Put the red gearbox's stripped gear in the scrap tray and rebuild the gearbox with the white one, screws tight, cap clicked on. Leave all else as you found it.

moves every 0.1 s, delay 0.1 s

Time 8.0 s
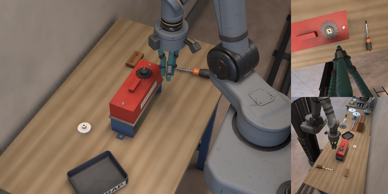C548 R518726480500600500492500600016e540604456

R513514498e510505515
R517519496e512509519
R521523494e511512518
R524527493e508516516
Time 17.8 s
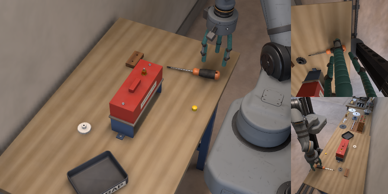C548 R563742519500600500598500520070e574620487

hold
R497504496
R493508492
R489514487
R488520484
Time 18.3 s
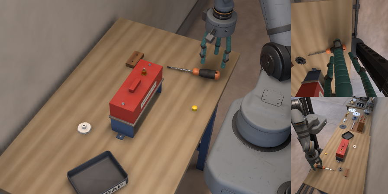C548 R562744518500600500598500520070e572621487

R493525489500501500500
R497527496
R500522499e497518510
R500514500500500500462
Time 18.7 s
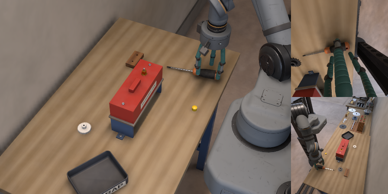C548 R558754513500600500598500519070e567626491

R501507500
R500503500
hold
hold
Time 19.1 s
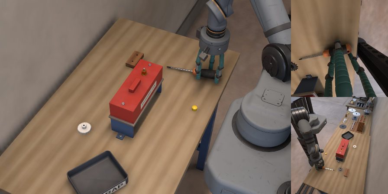C548 R558759513500600500598499519059e566630493

hold
hold
hold
hold
